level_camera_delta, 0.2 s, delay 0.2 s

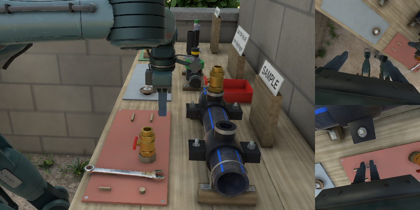R 18 362 742, 1 100 1, -5 1 -100, 14. L -122 150 989, 0 100 0, 30 0 -95, 110. Base. Camera 413, 0 42 91, 100 -1 0

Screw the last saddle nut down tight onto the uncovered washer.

R533464412500500500486 L500500500
